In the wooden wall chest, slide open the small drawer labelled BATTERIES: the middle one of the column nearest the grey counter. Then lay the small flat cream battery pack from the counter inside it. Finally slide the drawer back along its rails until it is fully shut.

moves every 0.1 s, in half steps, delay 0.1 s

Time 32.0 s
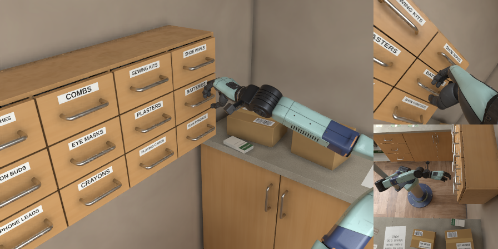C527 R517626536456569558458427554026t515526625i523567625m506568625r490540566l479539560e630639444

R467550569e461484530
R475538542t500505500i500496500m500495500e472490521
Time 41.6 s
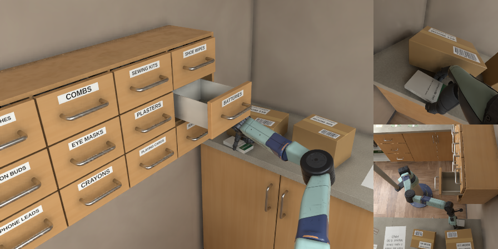C527 R554714609478595524568497573064t515507624i524587626m506586625r490540566l479539559e600672493

Rt500499500i500501500m500495500
Rt500506500i500498500m500498500r500500499
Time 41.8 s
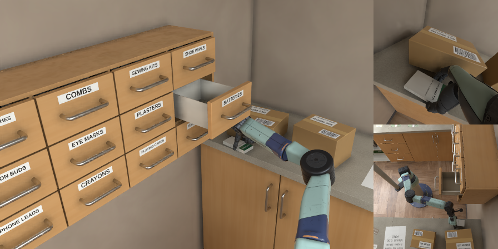C527 R554715609478595524568497573061t515508624i524585626m506583625r490540566l479539559e600672493

Rt501514499i500495500m500495499r500500497l500500498
Rt501522498i499491500m500493499l501500497
Rt501519498m500492498r500500497
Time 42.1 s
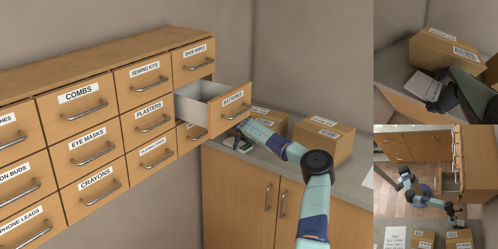C527 R554714609478595524568497573060t515510624i524585626m506583625r490540565l479539559e600672493

Rt501519498i499489499m500489498r500500497l501501497
Rr500500497
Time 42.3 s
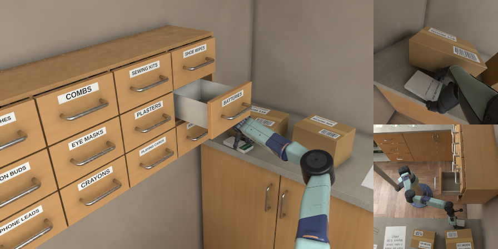C527 R554714609478595524568497573058t515512624i523585626m506583625r490540563l479539557e600672493

Rr500500497l500500498
Rr500500497l500500498
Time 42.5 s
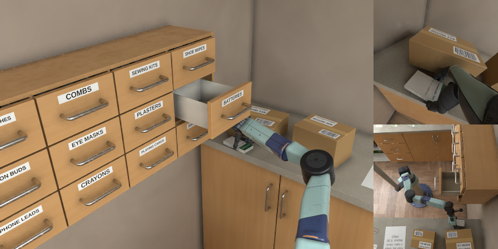C527 R554714609478595524568497573057t515511624i523584625m506582625r491540561l479540555e600672493

hold
R500498500t501520497r500501498l500501498
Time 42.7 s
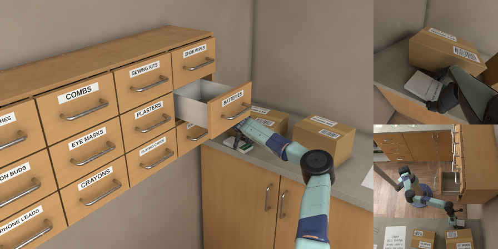C527 R554714609478595524568497573057t515511624i523584625m506582625r491540559l479540554e600672493

R500484494502498501500
R499468489505496504500
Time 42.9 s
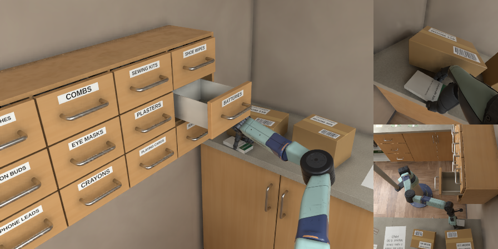C527 R554714609478595524568497573057t515511624i523584625m506582625r491540558l479540553e600672493

R500458482510490506500r499501499l500501499
R501458474515484510500
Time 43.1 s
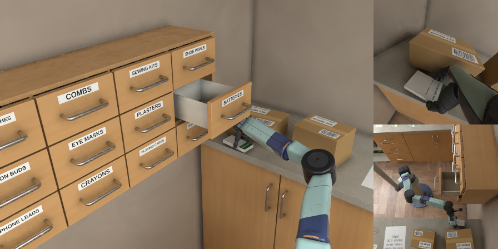C527 R554712608477594525567496574057t515511624i523584625m506582625r491541558l479541552e601671493

R503460471516480511500
R506460471515476513500r500501499
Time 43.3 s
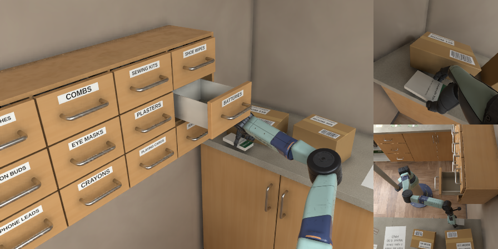C527 R554709606474592528564495577057t515511624i523584625m506582625r490541557l478541552e604670490

R511452472515472513500
R515438470515466513500
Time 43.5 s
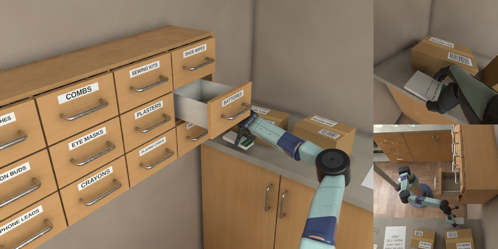C527 R554706604469590530559494580057t515511624i523584625m506582625r490542556l478541551e610669487

R516424472514462512500
R516414472511462509500e560506464
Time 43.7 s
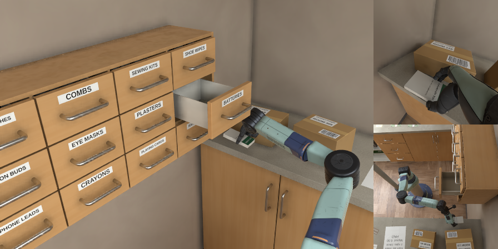C527 R555701602464588531552492585057t515511624i523584625m506582625r490542556l478541551e615668484

R512400471508460507500
R509384468506460502500
